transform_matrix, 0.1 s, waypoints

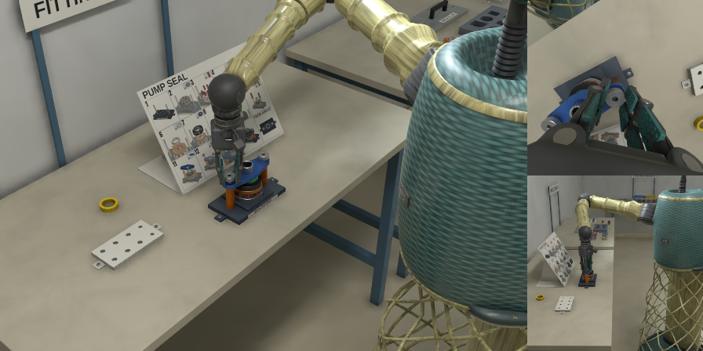R 523 -371 125, 0 0 -100, 100 1 0, 27. Base. Camera 590 1017 1112, -9 -81 -58, -99 11 0
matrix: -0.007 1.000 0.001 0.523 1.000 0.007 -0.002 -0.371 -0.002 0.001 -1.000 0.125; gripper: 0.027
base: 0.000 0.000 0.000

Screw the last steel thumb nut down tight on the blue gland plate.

matrix: -0.603 0.797 0.001 0.523 0.797 0.603 0.000 -0.370 0.000 0.001 -1.000 0.123; gripper: 0.037
